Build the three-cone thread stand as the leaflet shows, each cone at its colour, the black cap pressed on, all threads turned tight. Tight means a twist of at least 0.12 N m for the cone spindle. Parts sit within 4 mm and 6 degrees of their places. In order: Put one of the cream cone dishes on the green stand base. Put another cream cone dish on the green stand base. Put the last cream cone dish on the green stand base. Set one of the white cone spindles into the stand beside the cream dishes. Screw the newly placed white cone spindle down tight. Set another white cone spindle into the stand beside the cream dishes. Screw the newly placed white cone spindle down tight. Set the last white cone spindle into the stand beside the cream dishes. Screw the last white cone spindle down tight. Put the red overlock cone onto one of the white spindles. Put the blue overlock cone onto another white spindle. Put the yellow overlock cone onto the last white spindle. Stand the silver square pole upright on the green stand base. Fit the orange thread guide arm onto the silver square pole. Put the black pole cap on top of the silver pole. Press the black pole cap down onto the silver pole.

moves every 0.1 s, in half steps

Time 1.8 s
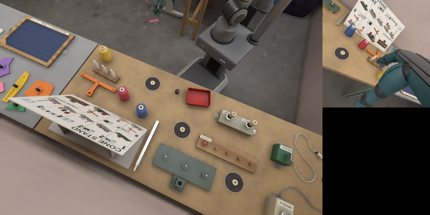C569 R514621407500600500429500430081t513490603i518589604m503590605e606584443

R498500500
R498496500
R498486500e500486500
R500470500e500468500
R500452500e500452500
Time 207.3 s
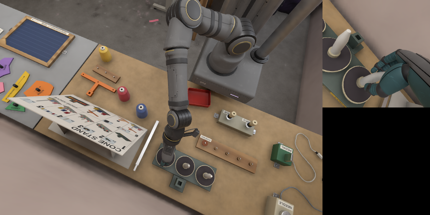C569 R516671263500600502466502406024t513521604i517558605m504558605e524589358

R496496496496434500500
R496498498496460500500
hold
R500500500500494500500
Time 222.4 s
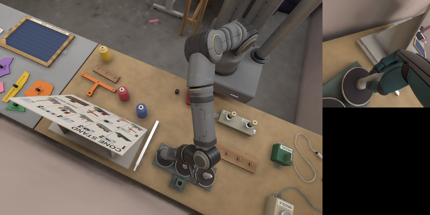C569 R515672262500600500406500534012t511526604i518551605m503552605e537592327

R502500504502580500500
R502500504502548500500
Rt504509497i499494498
Rt505510497
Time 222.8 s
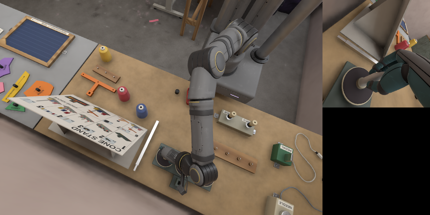C569 R515672262500600500424500564011t510527604i519551605m503551605e540598321

R502498502t505511497i498493498m500497499
hold
Rt504509498i499494498
Rt502503499i500497499m500499500
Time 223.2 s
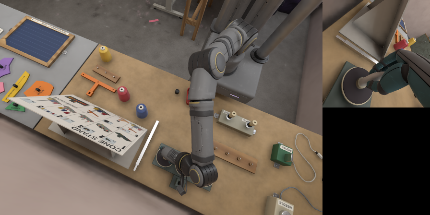C569 R515672262500600501424499565011t511528604i518551606m503551605e540598321

Rt500499500i501500500m500501500
Rt500498500i500501500
Rt500498500i500502500m500502500
R500500500498494500500t500498500i500502500m500503500
R500500500498490500500t500495500i500505500m500506500
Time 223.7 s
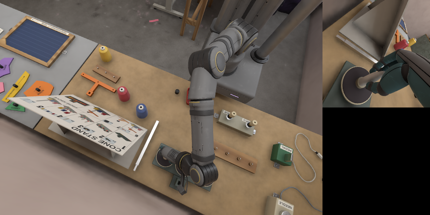C569 R515672262500600500424499565016t511525604i519554606m503553605e540598321

R500498500500474500500t501496500i499505499
R498498502500458500500
R498498502500436500500t502498500i499501500
R500498500500418500500e476456552
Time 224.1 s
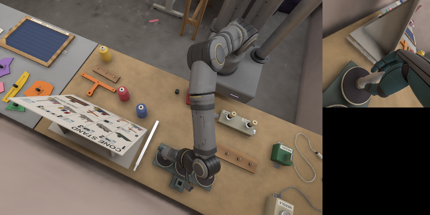C569 R515671262500600500410500543025t512521604i518558605m503558605e538594324

R502498502500406498500m501500500
R502498502500402498500
R502498502500410500500
R502500502500424500500
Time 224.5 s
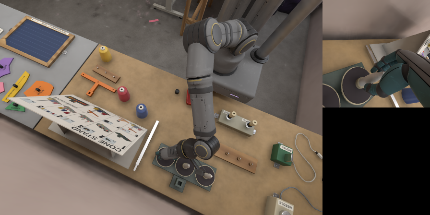C569 R515671263500600500400500492025t513521604i518558606m504558605e534586334

R502500500500448500500
hold
hold
hold
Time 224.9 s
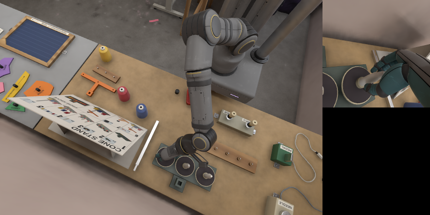C569 R516671263500600500403500476025t513521604i518558606m504558605e533584338

hold
R498500500t500502500i500497500m500498500
Rt500504500i500494500m500495500
Rt500504500i500494500
R498500500t500504500i500494500m500495500
Rt500504500i500499499m500495500
